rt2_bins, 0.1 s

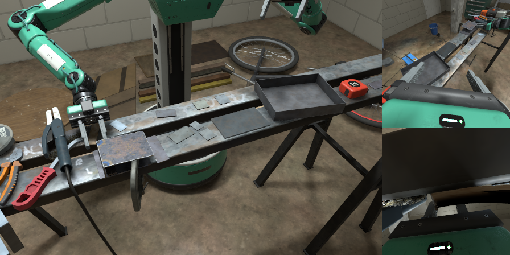R 657 -514 928, 94 -2 -33, 1 100 -1, 39. L 505 155 1126, 56 -63 -53, -81 -56 -19, 110. Camera 1358 -538 1563, -68 30 -66, 39 92 1

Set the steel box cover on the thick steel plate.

0 132 128 126 128 128 128 165 128 128 128 128 128 128 0
